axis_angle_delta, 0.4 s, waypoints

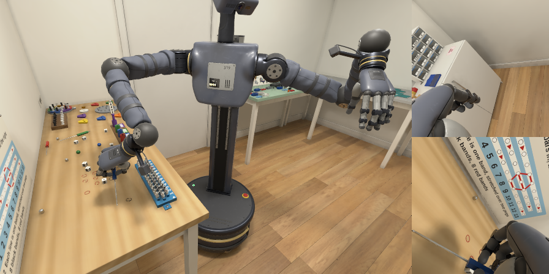R 572 -275 81, -33 -33 -88, 62 -78 6, 1, tips 18 34 106, 19 57 108, 7 44 66, -10 42 58, -21 41 53. L 390 459 320, 0 0 -100, -100 0 0, 96, tips 15 12 123, 21 -106 124, 4 -106 125, -13 -107 122, -28 -104 102. Base. Camera 1032 163 530, -86 -21 -47, -25 97 3

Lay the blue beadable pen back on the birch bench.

right position: 1.7 -0.3 -1.6; rotation: 0.42 -0.56 -0.71 25.4; gripper: 0.0; thumb: 0.0 0.2 -0.1; index: 0.1 -0.4 -0.2; middle: 0.0 0.0 0.0; ring: 0.0 0.0 0.0; little: 0.1 0.0 0.0
left position: 0.0 0.0 0.0
base: 0.0 0.0 0.0
